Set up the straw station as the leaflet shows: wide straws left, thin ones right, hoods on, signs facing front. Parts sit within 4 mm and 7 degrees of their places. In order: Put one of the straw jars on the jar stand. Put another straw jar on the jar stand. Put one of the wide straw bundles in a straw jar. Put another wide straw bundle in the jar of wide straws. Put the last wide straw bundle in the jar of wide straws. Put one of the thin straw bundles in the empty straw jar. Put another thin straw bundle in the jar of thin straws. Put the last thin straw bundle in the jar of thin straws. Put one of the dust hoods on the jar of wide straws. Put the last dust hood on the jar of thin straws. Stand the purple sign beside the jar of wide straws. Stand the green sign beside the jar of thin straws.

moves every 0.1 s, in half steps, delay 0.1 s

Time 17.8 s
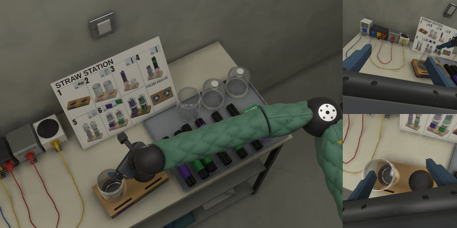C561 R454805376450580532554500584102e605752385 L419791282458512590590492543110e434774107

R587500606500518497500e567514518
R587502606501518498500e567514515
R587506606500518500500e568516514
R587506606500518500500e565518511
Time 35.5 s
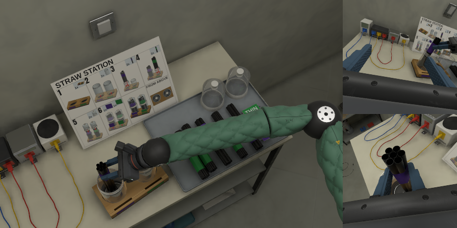C561 R438807364417555492490500600032e608766389 L419790282458512590590492543110e434774107

hold
hold
R503498500500500500513
hold
hold
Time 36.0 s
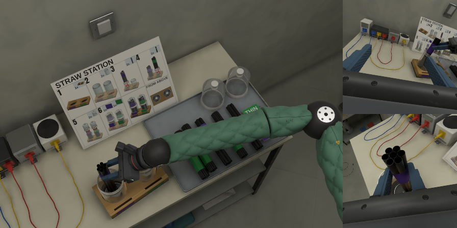C561 R438808364417555492490500600032e608766389 L419790282458512590590492543110e434774107

R503496500
R507492501
R514488501
R527480501
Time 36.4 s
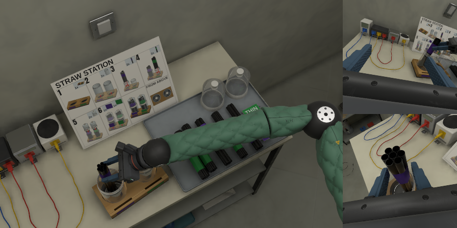C561 R438808364417555492490500600045e608766389 L419791282458512590590491543110e434774107

R542472502
R558468511495502496500
R572470525489504488500
R586478540479510475500e552486506
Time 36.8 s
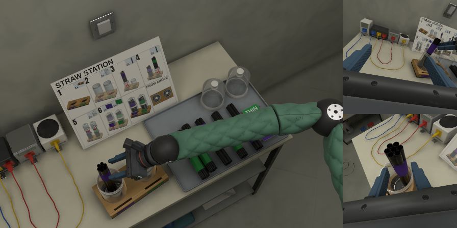C561 R446803366418556492491501600045e616764390 L419790282458512590590492543110e434774107

R596490556469516462500
R605498571463522450500
R608504576461524446500
R608506579462528442500
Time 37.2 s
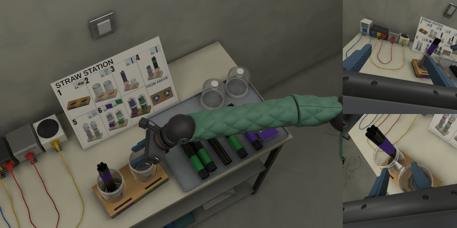C561 R465801377432572487505522597045e629761391 L419790282458512590590492543110e434774107

R608516579465530441500e507476495
R605528574469530442500
R602544571475530444500
R600562570481532444500
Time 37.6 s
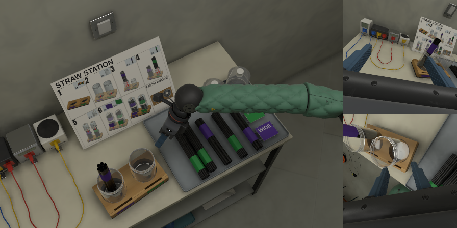C561 R489806395465591476541538583045e635756391 L419790282458512590590491543110e434774107

R596574569482532445500
R593578566487530446500e472508500
R594582568490530446500
R590574564491528447500
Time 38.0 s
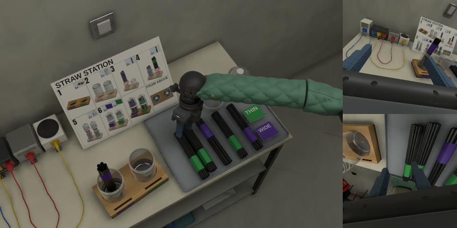C561 R506819407491595470567528569045e634757391 L419790282458512590590492543110e434774107

R580566556495526452500
R566554545498520460500
R546538532500514472500
R526520518501508483500
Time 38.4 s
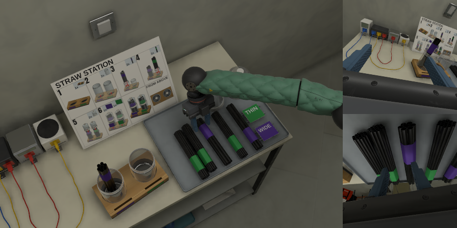C561 R523833419516592464584506554045e630760391 L419791282458512590590492543110e434774107

R512506507
hold
hold
hold
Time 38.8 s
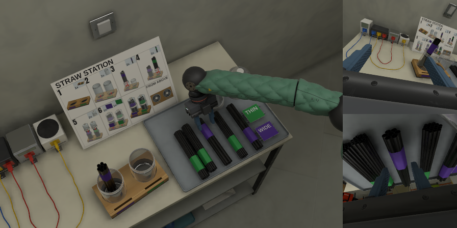C561 R526836421522591464586499551045e629761391 L419790282458512590590492543110e435774106

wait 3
R503498500
hold
hold
R501504498
R501514498
R503526500e479514501
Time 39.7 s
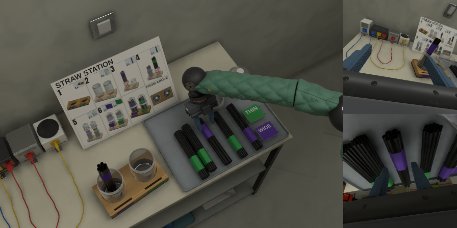C561 R526837421522591464586499551045e628761391 L419790282458512590590492543110e434774106

R503536500
R503536500
R503534500
R503524500
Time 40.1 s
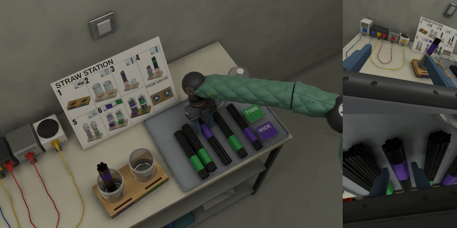C561 R526845421522591464586499551045e627764392 L419791282458512590590491543110e434774106

R501514498
hold
hold
hold
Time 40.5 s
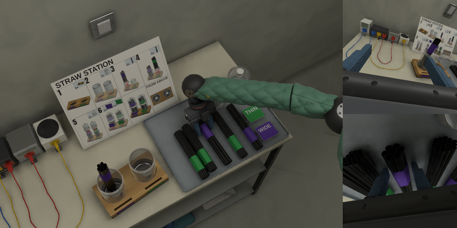C561 R526848421522591464586499551045e627766392 L419790282458512590590492543110e435774106

R503498500500500500475
hold
hold
hold
hold
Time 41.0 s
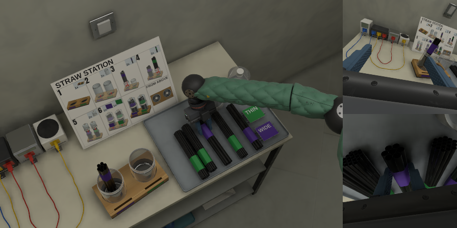C561 R526848421522591464586499551032e627766392 L419790282458512590590491543110e434774106

hold
R503492500
R503480500
R501462498
R498440496502500501500
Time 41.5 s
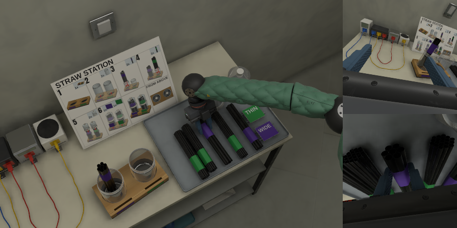C561 R526846421522591464586499551032e627765392 L419790282458512590590492543110e435774106

R487422487505500504500
R472414475509500507500
R452414461514498511500e480452487
R434414448519498515500
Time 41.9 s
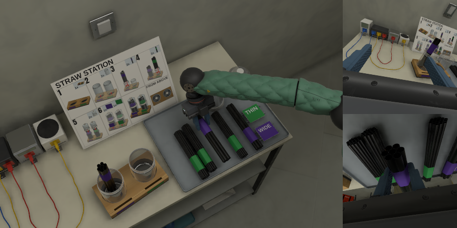C561 R521830418519593469586500551032e628758391 L419790282458512590590492543110e435774106

R423416439523498519500
R419416435526500518500
R420420436525500517500
R417418434525498520500e454444474
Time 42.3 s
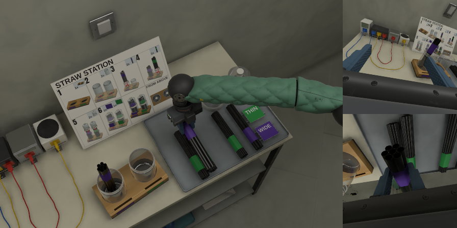C561 R503811403506599488585501552032e623743386 L419790282458512590590491543110e434774106

R419416435525498520500
R420414434526498518500
R420416434526498518500
R419416435526498518500
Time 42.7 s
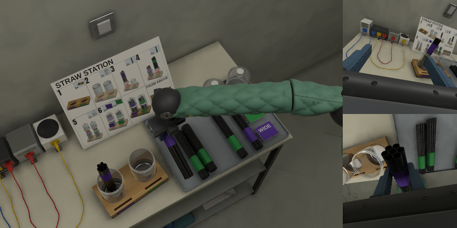C561 R487796391495600504584502554032e618733381 L419790282458512590590492543110e434774107

R420418436528500520500
R417422437529498521500e441444453
R419434438534498525500
R418448439543498529500
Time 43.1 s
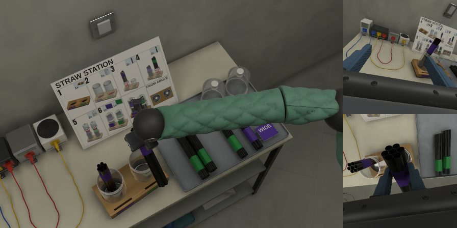C561 R469780378481595524583503555032e608720372 L419790282458512590590491543110e434774107

R415462437552498534500
R413474439558498539500
R419484441560496540500
R427486444558496536500e416464425
